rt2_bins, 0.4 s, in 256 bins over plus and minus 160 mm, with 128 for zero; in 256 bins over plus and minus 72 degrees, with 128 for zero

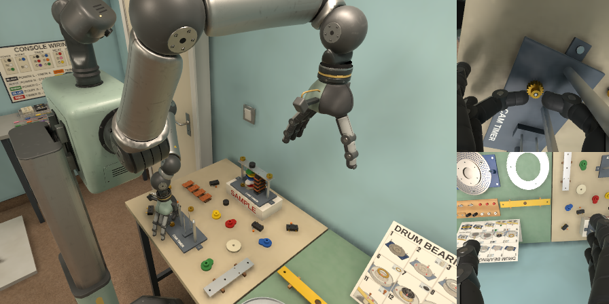R 354 -529 625, 0 0 -100, 0 100 0, 126, tips 0 -75 145, 23 74 147, 0 74 147, -23 74 147. L 241 30 29, 7 -1 -100, 94 33 6, 13, tips 0 19 129, 23 -79 145, 0 -12 131, -23 -78 145. Base. Camera -138 -809 939, 54 65 -53, 77 -64 0

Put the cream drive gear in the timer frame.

0 128 128 128 128 128 128 0 128 128 128 128 128 128 128 128 128 128 128 128 129 128 139 128 128 128 212 128 129 127 128 115 121 128 124 128 128 113 119 128 128 128
